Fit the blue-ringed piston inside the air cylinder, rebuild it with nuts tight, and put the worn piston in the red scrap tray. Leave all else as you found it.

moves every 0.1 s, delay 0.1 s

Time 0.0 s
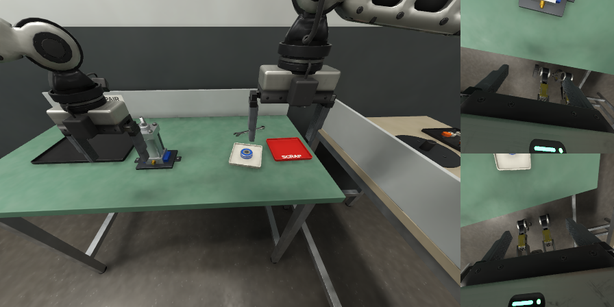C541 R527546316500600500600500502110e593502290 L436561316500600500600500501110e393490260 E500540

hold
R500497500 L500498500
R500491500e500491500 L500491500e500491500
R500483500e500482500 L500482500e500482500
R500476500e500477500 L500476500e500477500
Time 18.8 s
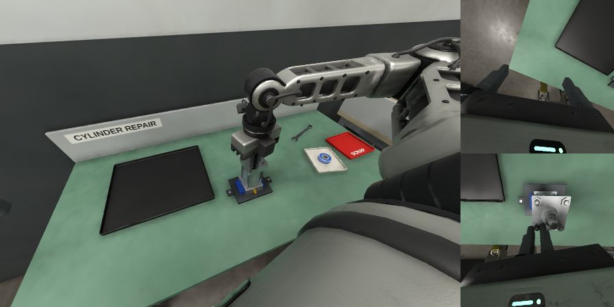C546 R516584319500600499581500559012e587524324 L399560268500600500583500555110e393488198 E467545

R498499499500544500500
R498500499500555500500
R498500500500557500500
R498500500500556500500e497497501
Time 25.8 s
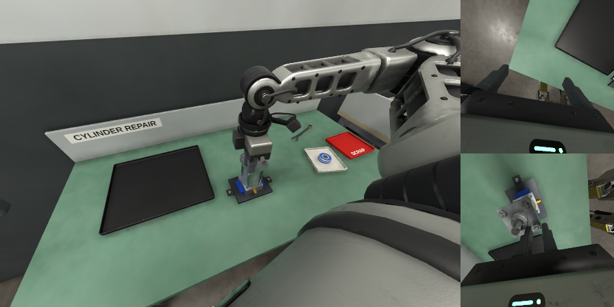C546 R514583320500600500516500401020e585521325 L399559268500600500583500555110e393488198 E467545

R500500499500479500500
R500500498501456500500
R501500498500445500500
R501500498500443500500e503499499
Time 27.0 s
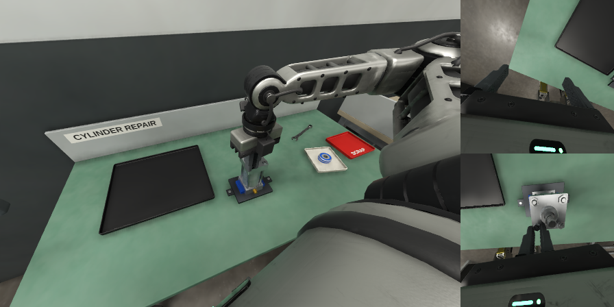C546 R516583319500600500583500555012e587522324 L399559268500600500583500555110e393488198 E467545

R499500499500521500508
R498500499500544500500
R498500500500554500500
R498500501500556500500e499496501
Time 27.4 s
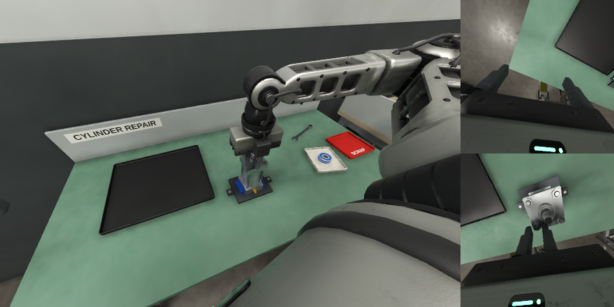C546 R515583319500600500598500520020e587522324 L399559268500600500583500555110e393488198 E467545

R498500501500557500500
R498500501500557500500
R498500501500556500500
R498500501500556500500
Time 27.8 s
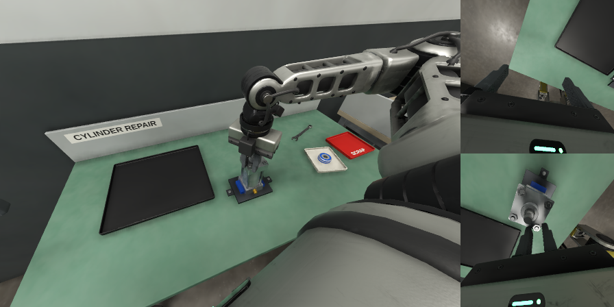C546 R514583319500600500580500440020e586522325 L399559268500600500583500555110e393488198 E467545

R499500502500557500500e499497500
R499500502500553500500
R499499502500533500500
R500500500500508500480
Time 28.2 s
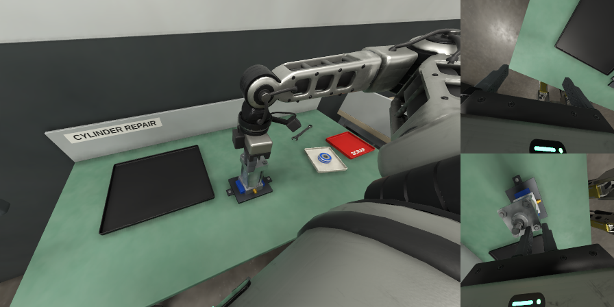C546 R514583320500600500515500401020e585521325 L399559268500600500583500555110e393488198 E467545

R501500499500479500500
R501500498500456500500
R501500498500445500500e503498499
R502500498500444500500
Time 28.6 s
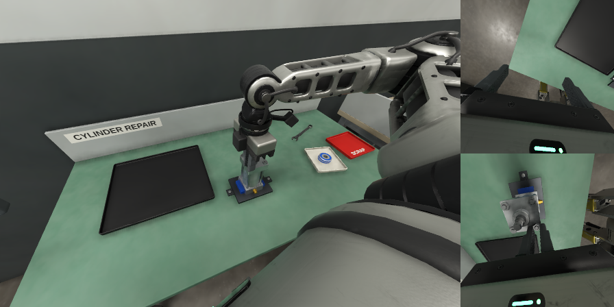C546 R514583319500600500552500415012e585522325 L399559268500600500583500555110e393488198 E467545

R502500499500444500500
R502500499500443500500
R502500500500443500500e503500499
R503500500500444500500
